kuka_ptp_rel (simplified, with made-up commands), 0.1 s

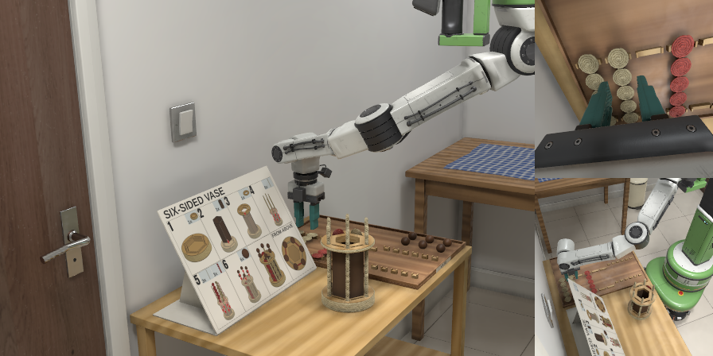R joints -38 62 93 57 -68 -74 -108, 884 16 63, -1 0 -100, -99 11 1, 38. Torso joints 548. Base. Camera 30 1780 774, 47 -84 -28, -88 -48 -3

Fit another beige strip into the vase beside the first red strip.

PTP_REL {A1 0.13, A2 -0.03, A3 -0.07, A4 -0.23, A5 0.00, A6 0.05, A7 0.10}
